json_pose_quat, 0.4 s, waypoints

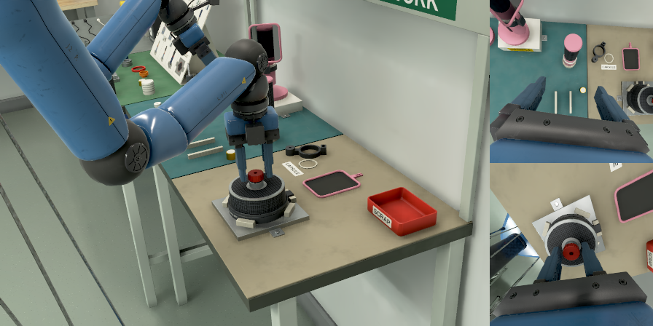R 466 18 94, 0 0 -100, 97 -22 0, 40. L 514 337 205, 48 -9 -87, -17 -99 1, 94. Base. Camera 118 -891 616, 30 84 -46, 92 -38 -8
{"right": {"position": [0.466, 0.018, 0.094], "rotation": [0.001, -0.782, -0.623, -0.001], "gripper": 0.040}, "left": {"position": [0.514, 0.337, 0.205], "rotation": [0.024, 0.964, -0.081, 0.251], "gripper": 0.094}, "base": [0.000, 0.000, 0.000]}

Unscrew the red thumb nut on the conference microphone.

{"right": {"position": [0.466, 0.018, 0.093], "rotation": [0.000, -0.839, -0.544, -0.002], "gripper": 0.000}}
